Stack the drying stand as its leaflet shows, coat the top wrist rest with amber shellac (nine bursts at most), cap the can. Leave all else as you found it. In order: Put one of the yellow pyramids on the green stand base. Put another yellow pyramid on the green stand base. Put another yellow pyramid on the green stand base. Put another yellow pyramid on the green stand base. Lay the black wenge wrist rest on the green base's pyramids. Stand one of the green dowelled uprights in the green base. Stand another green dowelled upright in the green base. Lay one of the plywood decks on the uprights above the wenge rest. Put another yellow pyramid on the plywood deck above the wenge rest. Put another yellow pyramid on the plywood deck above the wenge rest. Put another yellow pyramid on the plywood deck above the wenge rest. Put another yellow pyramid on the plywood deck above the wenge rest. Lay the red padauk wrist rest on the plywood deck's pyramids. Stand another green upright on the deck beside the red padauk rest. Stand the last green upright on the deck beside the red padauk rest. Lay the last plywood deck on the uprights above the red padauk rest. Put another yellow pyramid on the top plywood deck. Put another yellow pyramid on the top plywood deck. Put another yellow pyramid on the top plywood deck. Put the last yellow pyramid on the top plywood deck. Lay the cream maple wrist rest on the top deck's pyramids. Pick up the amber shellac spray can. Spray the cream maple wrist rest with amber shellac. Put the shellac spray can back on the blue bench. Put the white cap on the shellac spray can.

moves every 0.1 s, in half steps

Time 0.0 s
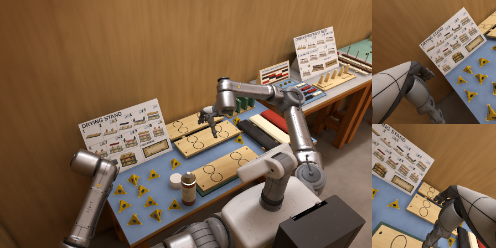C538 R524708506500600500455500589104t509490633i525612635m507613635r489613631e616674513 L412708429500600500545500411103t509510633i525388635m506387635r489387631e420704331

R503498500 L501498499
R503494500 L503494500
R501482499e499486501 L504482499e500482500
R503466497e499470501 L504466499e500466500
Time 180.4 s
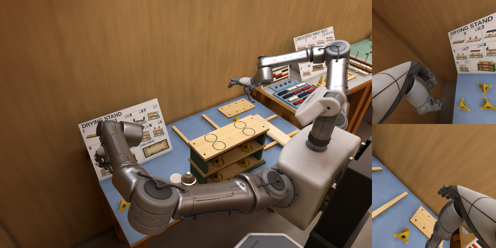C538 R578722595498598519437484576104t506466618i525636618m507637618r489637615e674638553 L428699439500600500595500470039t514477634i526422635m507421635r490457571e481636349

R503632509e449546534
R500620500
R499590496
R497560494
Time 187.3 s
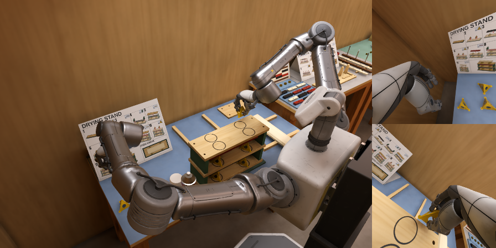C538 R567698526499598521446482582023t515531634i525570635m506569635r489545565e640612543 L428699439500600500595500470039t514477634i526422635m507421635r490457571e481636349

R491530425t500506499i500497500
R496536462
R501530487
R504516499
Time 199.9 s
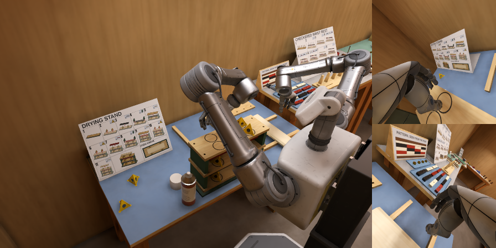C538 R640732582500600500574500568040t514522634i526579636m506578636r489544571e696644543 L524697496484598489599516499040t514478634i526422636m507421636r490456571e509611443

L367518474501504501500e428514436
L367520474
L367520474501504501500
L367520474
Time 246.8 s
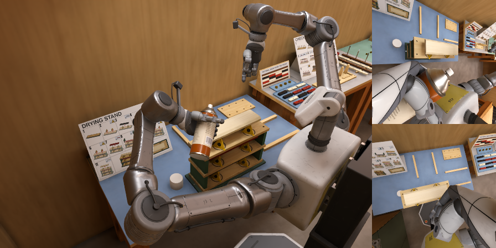C538 R554633489477568431517573566000t522547587i518552635m507547581r489544571e642606538 L527650438598516486506415447063t507525627i521447622m504442620r487443619e478645347

R396480420510502499500e379456437
R394478419510502499500e379460426
R399480420511500500500e385468420
R413490417510500501500e399480423
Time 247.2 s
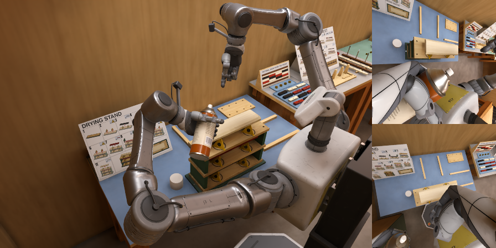C538 R532629473478574436518567572000t522547587i518552635m507547581r489544571e617597523 L527650438598516486506415447063t507525627i521447622m504442620r487443619e478645347

R430502420507502501500e414488430
R457512436e444494452
R482514456501502501500
R499510479
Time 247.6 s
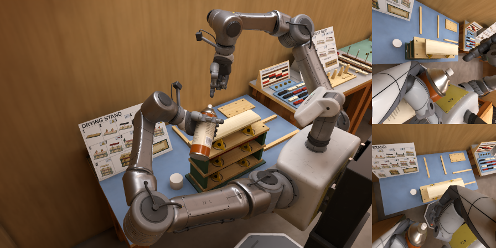C538 R523632461478576439519565574000t522547587i518552635m507547581r489544571e605595512 L527649438598516486506415447063t507525627i521447622m504442620r487443619e478645347

hold
hold
hold
hold
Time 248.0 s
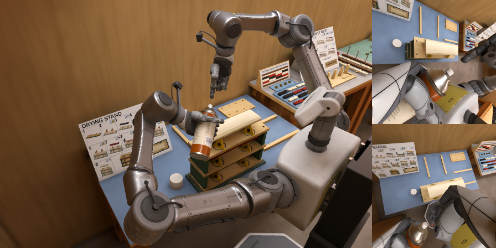C538 R523632461478576439519565573000t522547587i518552635m507547581r489544571e605595512 L527649438598516486506415447063t507525627i521447622m504442620r487443619e478645347

R503498500
R503502494
R500506486 L504496501500496500500
R499510479 L504496501500494500500
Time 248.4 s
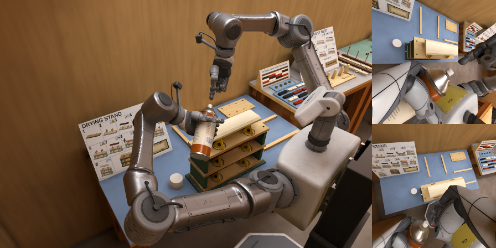C538 R522633459478576439519565573000t522547587i518552635m507547581r489544571e604595511 L527649438598516488507415447063t507525627i521447622m504442620r487443619e478645346

R499510479 L504496501501494501500
R502508482 L504496501501496501500
R501506487
R501506487
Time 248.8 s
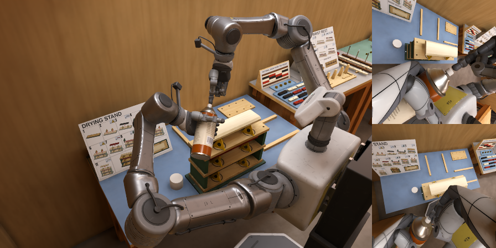C538 R522635456478576439519565573000t522547587i518552635m507547581r489544571e602595510 L527649438598516490508416447063t507525627i521447622m504442620r487443619e479645345

R500510483
R503508486 L507496501
R509506492 L511494506
R518502502 L521494513
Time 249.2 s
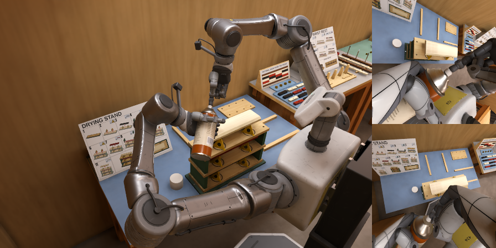C538 R522636455477576439519565574000t522547587i518554635m507547581r489544571e602595510 L528649438598515491508416447063t507525627i521447622m504443620r487444618e479645345

R530502510i500497499 L530494521
R539502517 L541494527
R548504523i501496499 L549494533
R556504526e545500531 L556496537e481490547
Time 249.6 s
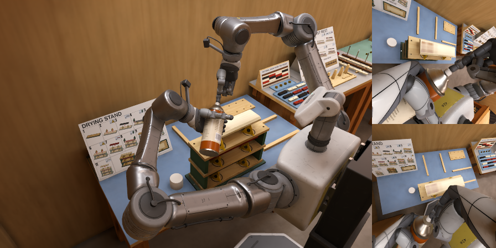C538 R530636460477576439519565573000t522547587i519553635m507547581r489544571e608595515 L536649444598515491508416447063t507525627i521447622m504444619r487444618e477644349

R562502532e552500533 L563496541e481486555
R566500533i500497499e555504536 L568494543
R568500534e555508539 L569494544
R565502534i500496499e555510536 L569496544
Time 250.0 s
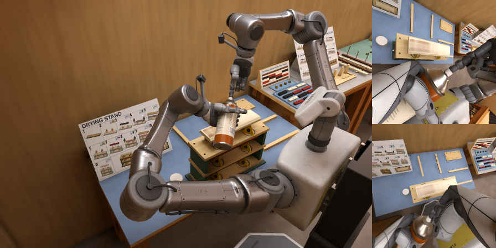C538 R543636468477576439519565573000t522547587i518553635m507547581r489544571e621595522 L549649452598515491508416446063t507525627i521447622m504444619r487444618e473642360

R566502533e556510534 L569496544
R566502533e558512533 L569496544
R566502533e559516532 L569496544
R565502532i501495498e556518529 L565496543
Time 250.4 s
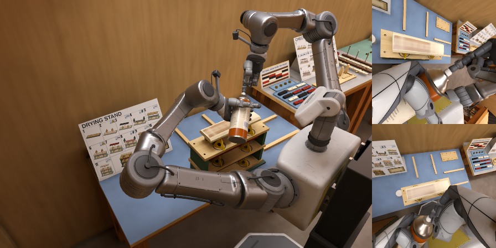C538 R556636476477576439519565573000t522547587i518554635m507547581r489544571e634598529 L562649460598515491508416447063t507525627i521447622m504444619r487444618e471638374

R561502530i501494498e554518526 L562494540
R552502524e547516522 L555494536
R544502519i501494498e537514517 L546496530
R531502512i501494498e525512511 L534496523
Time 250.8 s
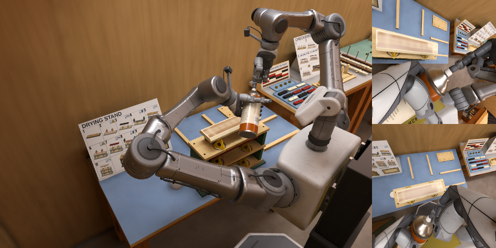C538 R566636482477576439519565573000t522547587i518552635m507547581r489544571e645601533 L572649466598515491508416446062t507525627i521447622m504444619r487444618e472635387

R521502504 L521496516
R514498506i501494498 L513496510
R508490514
R507488516
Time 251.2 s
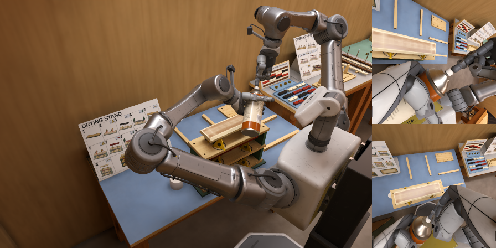C538 R568635485478576439519565573000t522547587i519548633m507547581r489544571e648603535 L574649468598515491508416446062t507525627i521447622m504444619r487445618e472633391

R504492510i500499500
Ri500502501
hold
R503498497i500502501 L503496497499500501500
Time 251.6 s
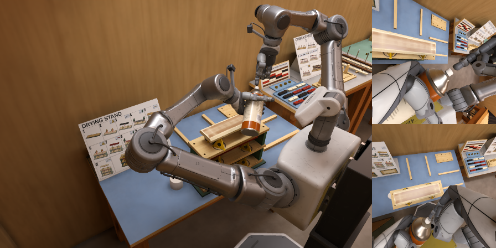C538 R568634486478576438519565573000t522547587i519550634m507547581r489544571e649603535 L574649468598515490508416447062t507525627i521447622m504444619r487445618e472633391

Ri499502501
hold
R506494509
R511486523
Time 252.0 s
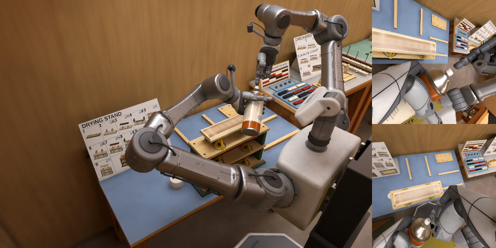C538 R569634488478576439519565573000t522547587i519551634m507547581r489544571e649603535 L574649468598515490508416447062t507525627i521447622m504444619r487445618e472633392

R522480548503498500500 L493498493
R535480578506496500500e537518514 L477498483
R547490596510492499500e548526517 L454498467
R557504606516490496500e554532517 L428498450
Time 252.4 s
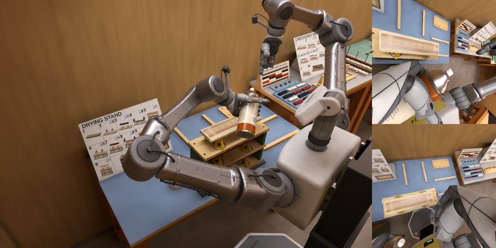C538 R577631505480578441516562577000t522547587i519552634m507547581r489544571e657607538 L567649464598515490508416447062t507524627i521447622m504444619r487445618e471635385

R560516609518488496500e554536517 L408498439
R561518611520486494500e555538516 L396498429
R563520612520486494500e552536513 L392498427
R564520611520486494500e551536509 L390498426
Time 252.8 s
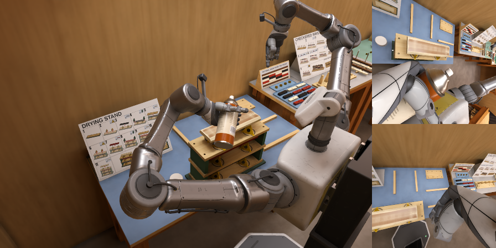C538 R589635528488586450510551585000t522547587i519552634m507547581r489544571e669615541 L545649450598515491508416447062t507524627i521447622m504444619r487445618e473642361

R563520612521488496500e551534506 L396498429
R564520614523488494500e548534503 L401498434
R564520614523486494500e547534502 L420498447
R564522614520486494500e544532499 L442498461
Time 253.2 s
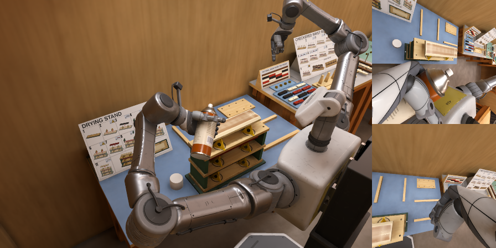C538 R603640552495592461503539592000t522547587i519552634m507547581r489544571e680622542 L526649438598515491508416447062t507524627i521447622m504444619r487445618e479645344

R563522609520488494500 L466498477
R560518601518488496500 L487498490
R549514584517490497500
R536510560514492497500 L503498497
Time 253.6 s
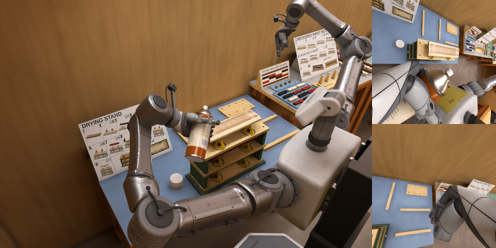C538 R614644572500596471497529596000t522547587i519552634m507547581r489544571e688628541 L523649436598515490508416447062t507524627i521447622m504444619r487445618e480645342

R521506535510496499500
hold
hold
hold
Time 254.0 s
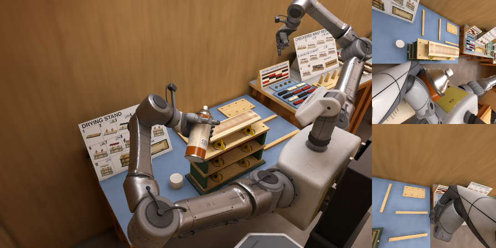C538 R615644575501596473496527596000t522547587i519552634m507547581r489544571e689629541 L523649436598515490508416447062t507524627i521447622m504444619r487445618e480645342

hold
hold
L500502503501498501500
L494516514503492503500
L484534530504484504500
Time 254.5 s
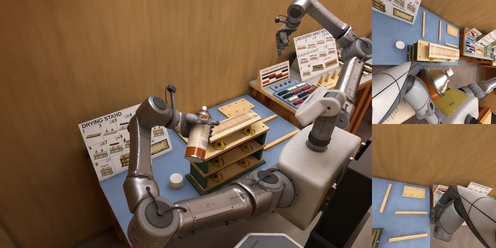C538 R615644575501596474496526596000t522547587i519552634m507547581r489544571e689629541 L522651438599516494510417446062t507524627i521447622m504444619r487445618e480645342

R501500499 L473554546508474506500
L463572559513468507500
L453588566517462511500
L442600569518456516500
